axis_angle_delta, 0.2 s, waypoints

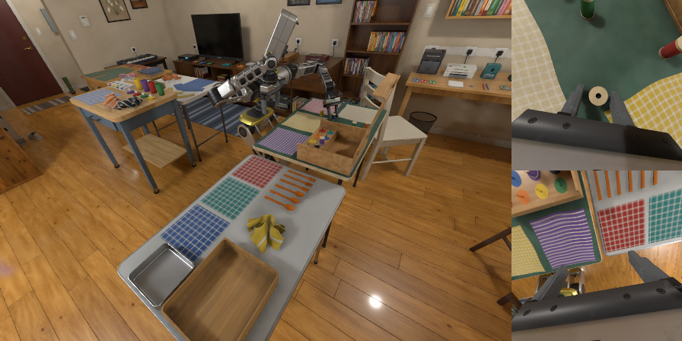R 282 -336 282, 0 0 -100, 6 -100 0, 110. L 406 248 22, 42 -28 -86, -55 -83 0, 46. Base. Camera 899 -1179 728, -52 57 -63, 78 63 -7

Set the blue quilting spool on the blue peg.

right position: 0.0 0.0 0.0
left position: 0.0 0.0 0.0; gripper: 0.6
